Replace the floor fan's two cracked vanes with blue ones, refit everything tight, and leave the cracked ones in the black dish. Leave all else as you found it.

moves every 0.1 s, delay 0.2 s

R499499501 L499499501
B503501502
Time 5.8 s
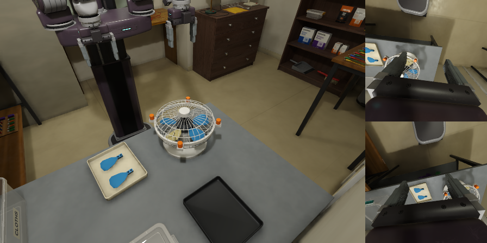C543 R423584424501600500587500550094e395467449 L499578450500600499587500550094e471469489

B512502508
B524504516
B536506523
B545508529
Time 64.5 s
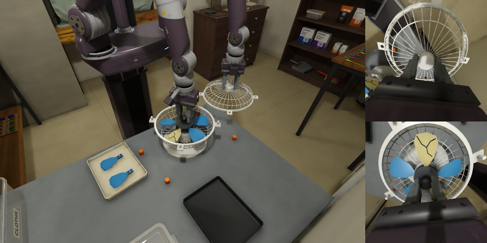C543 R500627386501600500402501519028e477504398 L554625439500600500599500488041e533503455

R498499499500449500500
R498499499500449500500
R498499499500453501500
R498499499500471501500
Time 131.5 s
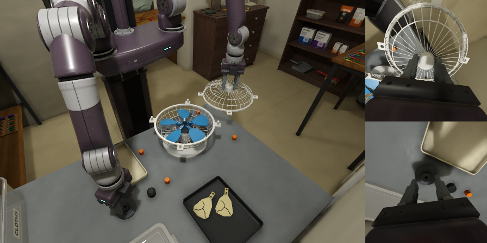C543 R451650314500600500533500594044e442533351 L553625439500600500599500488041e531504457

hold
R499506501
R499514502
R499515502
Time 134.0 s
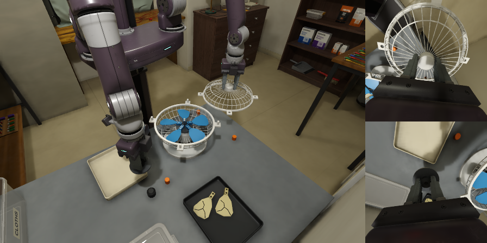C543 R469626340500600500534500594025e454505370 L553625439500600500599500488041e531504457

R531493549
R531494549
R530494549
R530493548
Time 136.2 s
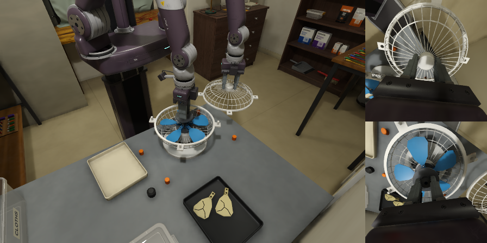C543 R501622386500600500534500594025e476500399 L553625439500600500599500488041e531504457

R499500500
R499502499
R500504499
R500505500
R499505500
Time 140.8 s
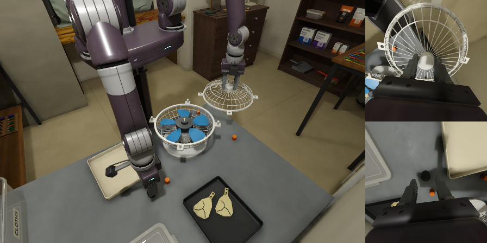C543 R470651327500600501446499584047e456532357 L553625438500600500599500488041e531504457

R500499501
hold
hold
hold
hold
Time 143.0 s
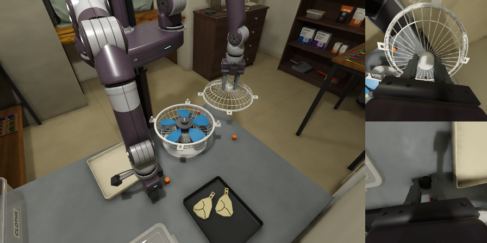C543 R471660327500600500446500584028e457540356 L553625439500600500599500488041e531504457

R500477503500493500500
R502464508500483500500
R506454515500472500500
R511453524501465500500
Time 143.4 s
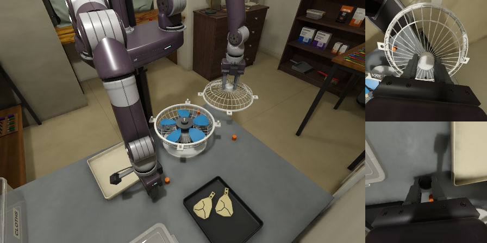C543 R471653328500600500438500579028e457530358 L553625439500600500599500488041e531504457

R515458534501462500500
R518466541501462500500
R521473546501462500500
R522482550501462500500
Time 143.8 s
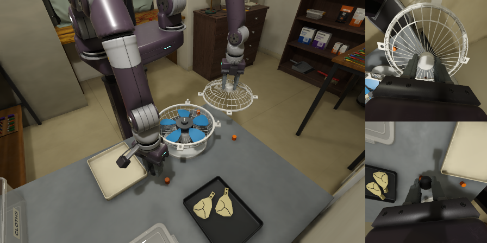C543 R477634339500600499407501536028e460512369 L553625439500600500599500488041e531504457

R523487551501462500500
R524491552501461500500
R524493553501461500500
R523494551501463500500
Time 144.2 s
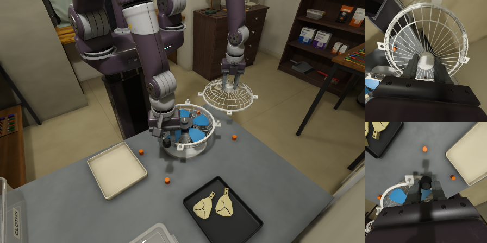C543 R488626360500600499402500479028e468504383 L553625439500600500599500488041e531504457

R521495548501465500500
R516496537502474499500
R510497525502484499500
R505499512501492500500
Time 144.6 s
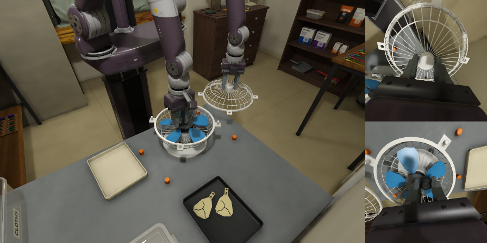C543 R498624381500600499427499432028e475502396 L553625439500600500599500488041e531504457

hold
hold
hold
hold
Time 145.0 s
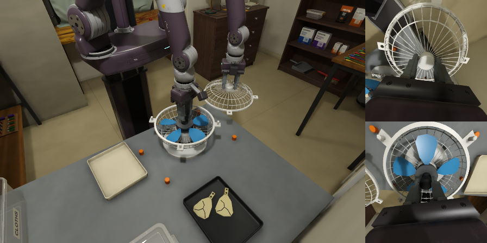C543 R501624386500600500434500425028e476502398 L553625439500600500599500488041e531504457

hold
hold
R498499500
hold
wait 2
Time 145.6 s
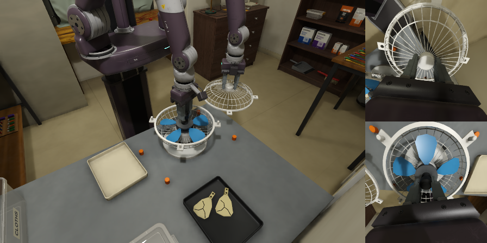C543 R501624386500600500434500425028e476502398 L553625439500600500599500488041e531504457

R498502501e497504501 Le497502502
R496505501
R497504501
R499503500
R499504500
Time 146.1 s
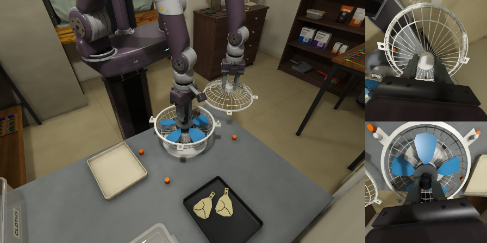C543 R500625386500600500434500425028e475503398 L553625439500600500599500488041e530505458

R499503500
R499504500
R498503500
R498501500
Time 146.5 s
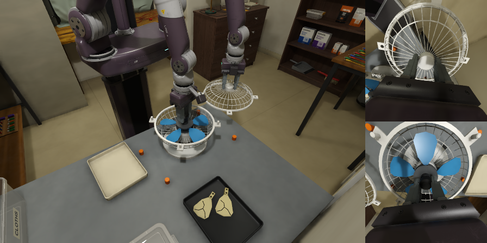C543 R500627386500600501434500425028e476505398 L553625439500600500599500488041e530505458

hold
hold
R498500500500508500500
R498500500500518500500
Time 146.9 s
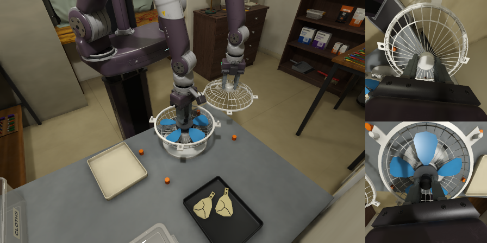C543 R500627386500600500434500425028e476505398 L553625439500600500599500488041e530505458

R499500500499532500500
R499500500499546500500
R499500500499552500500
R499500500499552500500
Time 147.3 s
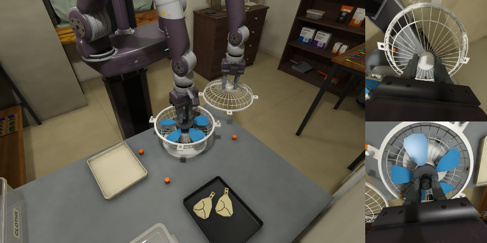C543 R500627386500600500407500463028e476505398 L553625439500600500599500488041e530505458

R498500499499552500500
R498500499500552501500
R498500499500552501500
R498500499499550501500
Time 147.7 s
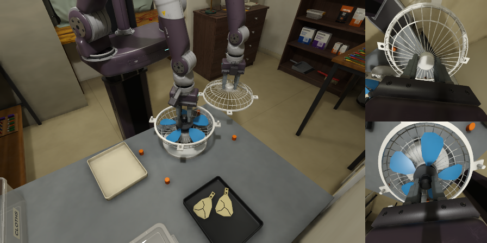C543 R501627386500600500409500541028e476505398 L554625439500600500599500488041e530505458

R498500499500538501500
R497500499500525501500
R497500499500518501500
R497500499500517500500
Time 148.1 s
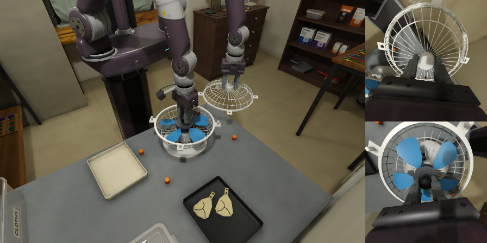C543 R501627386500600500447500585028e477505398 L553625439500600500599500488041e530505458

R497500499500517500500
R497500499500520501500
R497500499500532501500
R497500499500545501500
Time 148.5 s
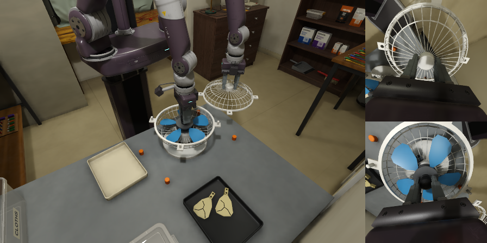C543 R501627386500600500473500596028e476505398 L554625439500600500599500488041e530505458

R497500499499551501500
R497500499499552501500
R497500499500552500500
R496500499499553500500
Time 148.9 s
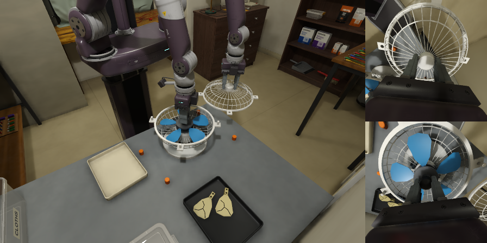C543 R501628385500600500544500590028e476505398 L553625439500600500599500488041e530505458

R496500500499553501500
R496500500500552501500
R496500500500552501500
R496500500500552501500
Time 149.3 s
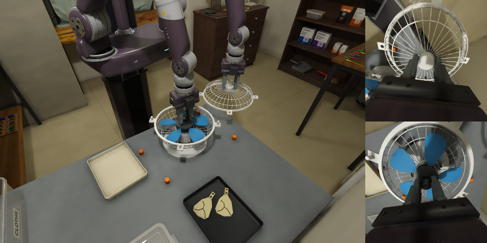C543 R501628385501600500596499530028e476505398 L553625439500600500599500488041e530505458

R496500501500552501500
R497500501500550501500
R497500501500538501500
R497500501500524501500
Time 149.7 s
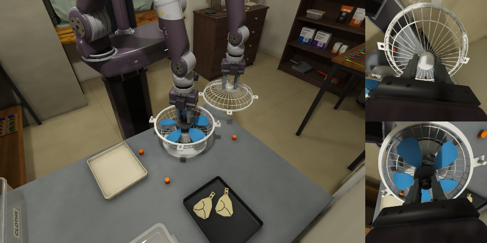C543 R500628385501600500588499453028e476505398 L553625439500600500599500488041e530505458

R497500501500518501500
R497500501500517501500
R497500501500517501500
R497500501500520501500
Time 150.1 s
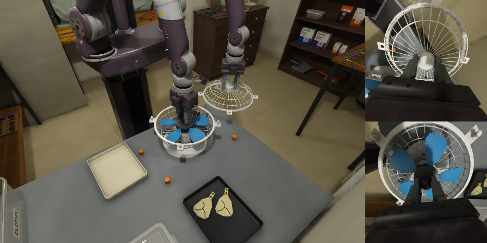C543 R500628385501600500568499427028e476505398 L553625439500600500599500488041e530505458

R497500501500532501500
R498500501500545501500
R498500501500551501500
R498500501500549501500
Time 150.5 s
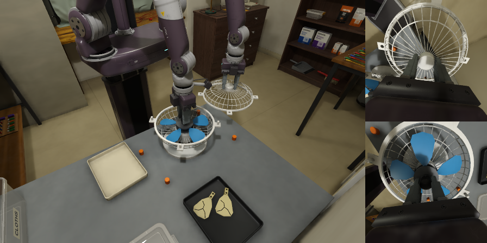C543 R500628385500600500526500403028e476505398 L553625439500600500599500488041e530505458

R498500501500530500500
R498500500500510500500
hold
hold
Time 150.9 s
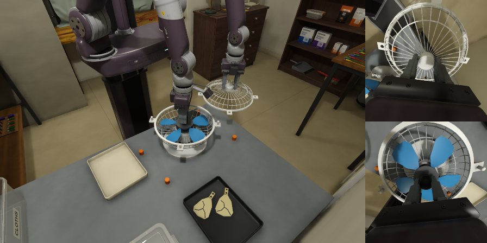C543 R500628386500600500479500402028e476505398 L553625439500600500599500488041e530505458

R499499500500500500500
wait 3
R498500500501483500510
R498500500501466500509
R499500500500456500500
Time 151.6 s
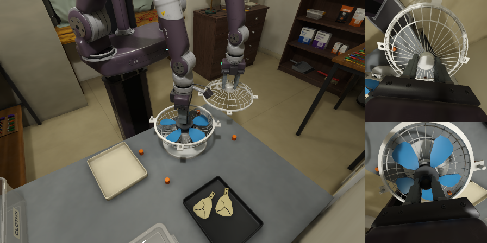C543 R500628386500600500483500402034e476505398 L553625439500600500599500488041e530505458

R499500500500451500500
R499499501500450500500
R499499501501450500500
R499499500501449500500
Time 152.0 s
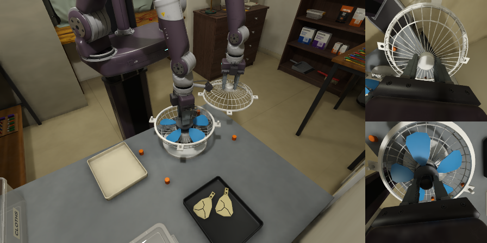C543 R500628386500600500549500413037e476505398 L553625439500600500599500488041e530505458

R499499500501449499500
R499499500501449499500
R499499500500449500500
R499499500500449500500
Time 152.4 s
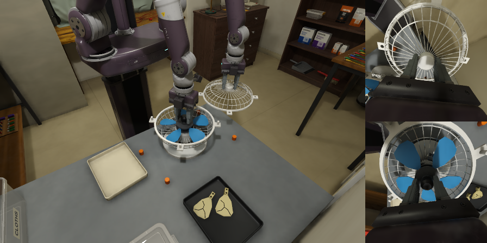C543 R500628386500600501596500472037e476505398 L553625439500600500599500488041e530505458

R499499501500450500500
R499500500501450500500
R499500500501449500500
R499499500500449499500
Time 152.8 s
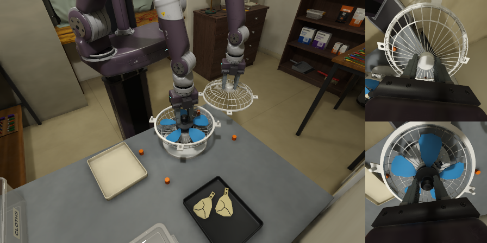C543 R500628386499600500588500548037e476506398 L553625439500600500599500488041e530505458

R499499501500449499500
R499499501500449500500
R499499500500449500500
R499499500501449500500
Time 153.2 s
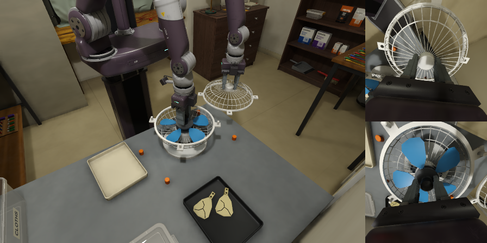C543 R500628386500600500528500596037e476505398 L553625439500600500599500488041e530505458

R499500500501450500500
R499500500500450500500
R499499500500449500500
R499499501500449499500
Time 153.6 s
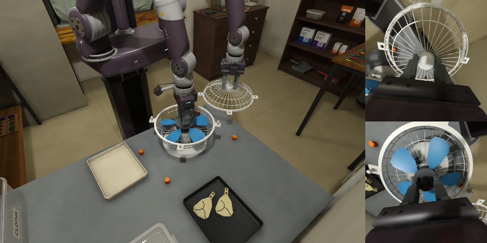C543 R500628386500600500453500588037e476506398 L553625439500600500599500488041e530505458

R499499501500449499500
R498499500500449500500
R499499500501449500500
R499499500501450500500
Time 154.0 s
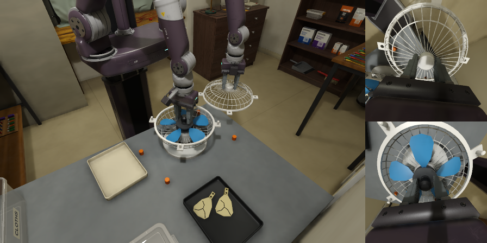C543 R500628386500600500404500528037e476505398 L553625439500600500599500488041e530505458

R499500500500450500500
R499500501500449499500
R499499501501453499500
R499498500500471500500
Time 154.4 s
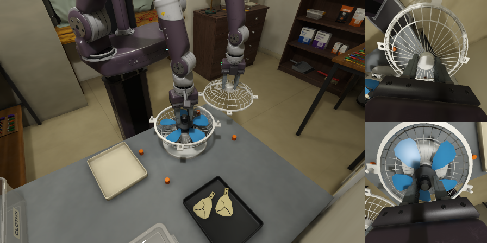C543 R500628386500600500412500453037e476506398 L553625439500600500599500488041e530505458

R500498499500493500463
R500499500500515500500
R498500500500532500500
R498499500500544500500
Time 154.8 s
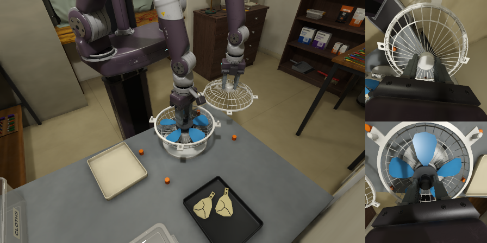C543 R500628386500600500430500428029e476505398 L553625439500600500599500488041e530505458

R498499500499549500500
R498499500499551500500
R498499499499551501500
R498499499499551501500
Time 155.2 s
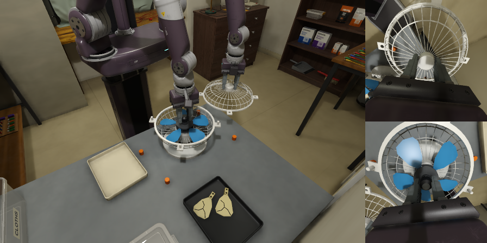C543 R500628386500600500400500497029e476505398 L553625439500600500599500488041e530505458

R497499499499551501500
R497499499500551501500
R497500500500551501500
R497500500499551501500
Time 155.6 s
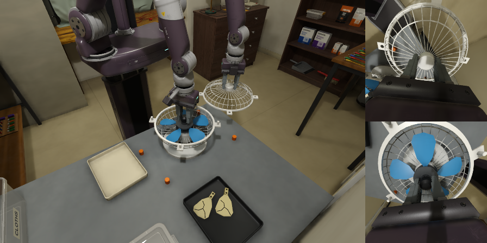C543 R500628386500600500421500561029e476505398 L554625439500600500599500488041e530505458

R497500500500550501500
R497500500500550501500
R497500500500551501500
R497500500500551501500
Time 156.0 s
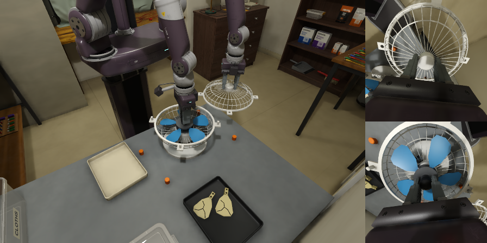C543 R501628386500600500486500599029e476506398 L553625439500600500599500488041e530505458

R497500500500551501500
R497500500500551501500
R497500500500551501500
R497500501500551501500
